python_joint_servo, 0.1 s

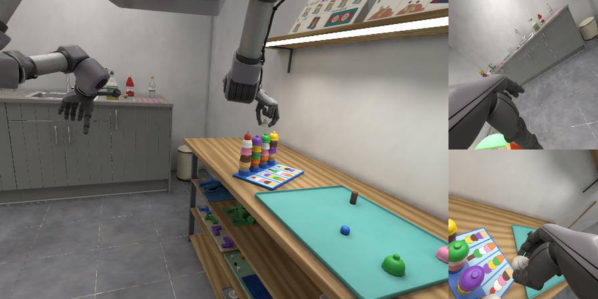R joints 23 -5 74 -41 -108 103, 487 -337 1029, 0 0 -100, -34 -94 0, 26, tips 15 24 124, 22 65 125, 5 65 125, -12 41 60, -27 39 55. L joints -30 23 132 157 76 -125, 312 333 1008, 9 22 -97, -76 -61 -21, 96, tips 15 12 123, 26 -105 124, 5 -106 125, -16 -106 122, -40 -102 103. Torso joints 662. Base. Camera -623 -117 1211, 96 -5 -27, -3 -100 8
right.servo_j([0.399, -0.086, 1.292, -0.711, -1.890, 1.798])
right.gripper.move(0.026)
right.move_thumb(0.015, 0.024, 0.124)
right.move_index(0.022, 0.065, 0.125)
right.move_middle(0.005, 0.065, 0.125)
right.move_ring(-0.012, 0.041, 0.060)
right.move_little(-0.027, 0.039, 0.055)
left.servo_j([-0.517, 0.399, 2.310, 2.736, 1.320, -2.190])
left.gripper.move(0.096)
left.move_thumb(0.015, 0.012, 0.123)
left.move_index(0.026, -0.105, 0.124)
left.move_middle(0.005, -0.106, 0.125)
left.move_ring(-0.016, -0.106, 0.122)
left.move_little(-0.040, -0.102, 0.103)
torso.move(0.662)
base.move(0.000, 0.000, 0.000)

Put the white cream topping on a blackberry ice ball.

right.servo_j([0.544, -0.099, 1.066, -0.696, -1.834, 1.869])
right.gripper.move(0.011)
right.move_thumb(0.016, 0.030, 0.123)
right.move_index(0.022, 0.061, 0.124)
right.move_middle(0.005, 0.062, 0.124)
right.move_ring(-0.011, 0.041, 0.061)
left.servo_j([-0.517, 0.400, 2.311, 2.739, 1.321, -2.189])
